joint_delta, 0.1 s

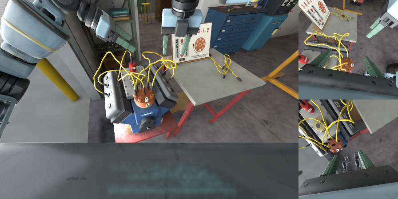R joints 138 21 -108 85 115 -85 63, 504 -96 1227, 17 -1 -99, -7 -100 0, 59. L joints 95 34 -55 88 101 -74 -22, 550 79 1240, 21 -74 -64, -96 -27 0, 100. Torso joints 498. Base. Head 0 52. Camera 115 1 1416, 62 0 -79, 0 -100 0

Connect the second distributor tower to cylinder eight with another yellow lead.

R500501500500500500499500 L500499500499499500500500 B510478503
